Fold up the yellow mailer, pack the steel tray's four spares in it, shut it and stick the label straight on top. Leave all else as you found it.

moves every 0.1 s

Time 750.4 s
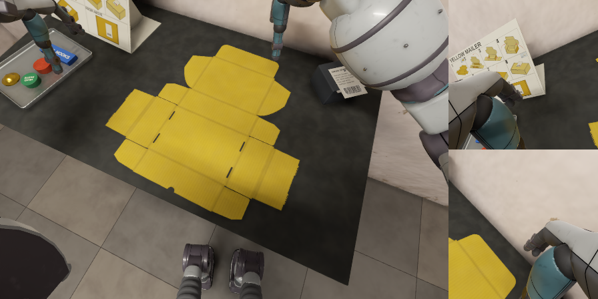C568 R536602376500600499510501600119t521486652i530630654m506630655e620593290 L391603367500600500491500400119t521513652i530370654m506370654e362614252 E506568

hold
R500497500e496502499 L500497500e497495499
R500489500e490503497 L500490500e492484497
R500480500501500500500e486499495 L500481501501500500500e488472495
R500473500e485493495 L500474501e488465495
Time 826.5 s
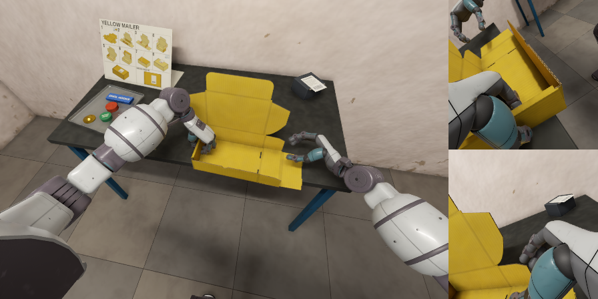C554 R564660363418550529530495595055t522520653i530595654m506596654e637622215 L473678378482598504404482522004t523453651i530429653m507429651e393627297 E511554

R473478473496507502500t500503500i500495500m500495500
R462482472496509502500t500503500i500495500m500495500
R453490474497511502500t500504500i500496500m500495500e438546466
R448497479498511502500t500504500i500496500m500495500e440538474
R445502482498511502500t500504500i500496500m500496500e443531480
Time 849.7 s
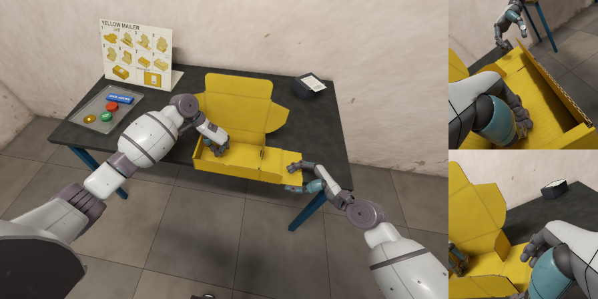C554 R561672336419553524528500596060t521518653i529598654m506598654e623632190 L490680375500600501402499521000t518445651i531441653m505437653e401633295 E511554

R491506457
R480506464
R469505480
R463503500
R471502519
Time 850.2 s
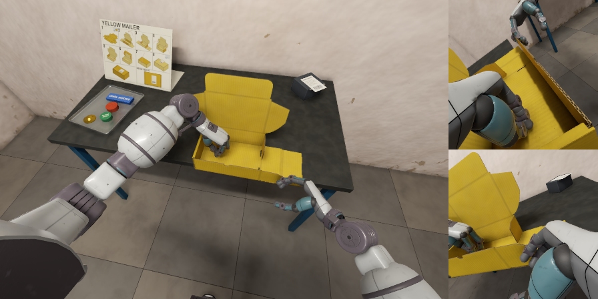C554 R547673325418553523527500596060t521518653i529598654m506598654e617633177 L491680375500600501402499521000t518445651i531441653m505437653e402633295 E511554

R487502531
R497501536
R497502537
R490502534
R482501531e475519526
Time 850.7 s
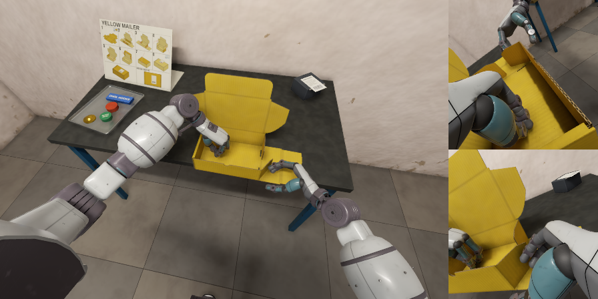C554 R543674342418553522526500596059t521518653i529597654m506598654e609642192 L490680375499600501402499521000t518445651i531441653m505437653e401633295 E511554

R474502524i501502501
R469502518
R467502508
R466501500
R468501489
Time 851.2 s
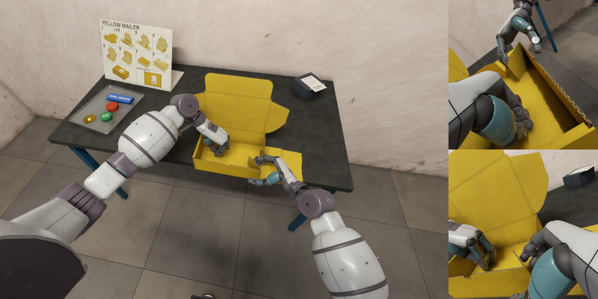C554 R526674347418553523527500596060t521518653i530599655m506598654e594650199 L491680375499600501402499521000t518445651i531441653m505437653e402633295 E511554

R472501483
R482501486
R493502495i500499500
hold
hold
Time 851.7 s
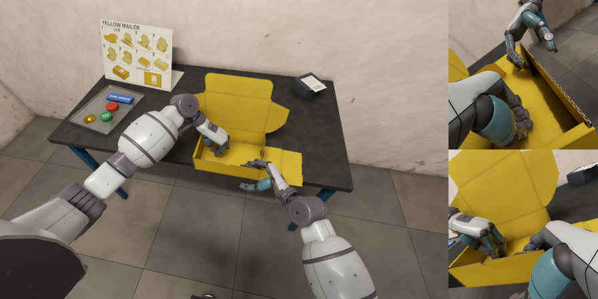C554 R520674342418553523527500596060t521518653i530599655m506598654e587652193 L491680375500600501402499521000t518445651i531441653m505437653e402633295 E511554

hold
R500501501e493502498
Ri500498499e481506495
R500502501e471508494
Re467508494
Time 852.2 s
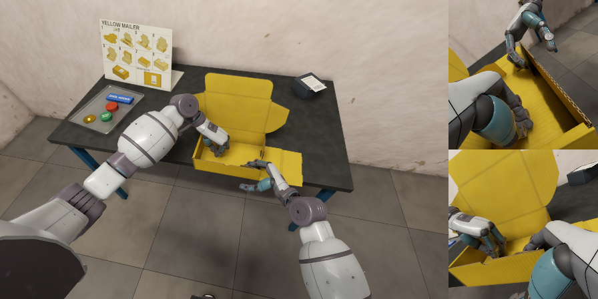C554 R520673341418553523527500596059t521518653i530598654m506598654e580654192 L491680375500600501402499521000t518445651i531441653m505437653e402633295 E511554

Ri499499500e466506495
Re465506496
R500502501e474504497
hold
hold
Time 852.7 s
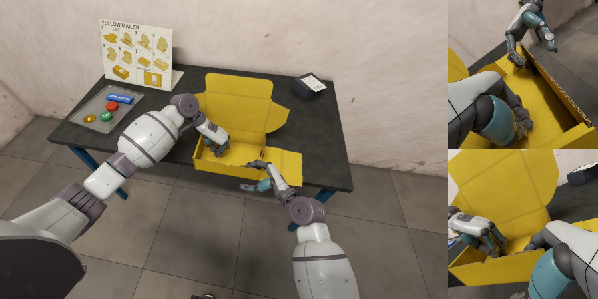C554 R520674341418553523527499596059t521518653i529598654m506598654e567656190 L491680375500600501402499521000t518445651i531441653m505437653e402633295 E511554

R501501502
hold
Ri500499500
R506501500500501500500i501499501e507499498
R522500497500503501500e521495491
R537499493500504502500
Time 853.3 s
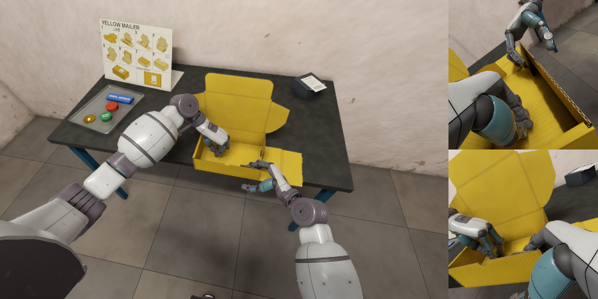C554 R524673340419553524528499596059t521518653i530598655m506598654e571655188 L491680375500600501402500521000t518444651i531441653m505437653e402633295 E511554

R544498490501505503500
R542501485501506504500
R536505474502509505500i500500499
R530508465503512507500
R526511459504513508500e495479445
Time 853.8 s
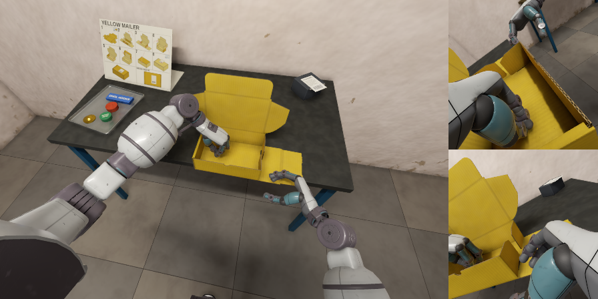C554 R544673330419545537542499591059t521518653i530597654m506598654e579648171 L490680375500600501402499521000t518445651i531441653m505437653e401633295 E511554

R525515463504513508500
R524525477504512507500e509483470
R524536489504510507500e493496487
R523542497503510507500e463509499
R521541501503510506500e448514507
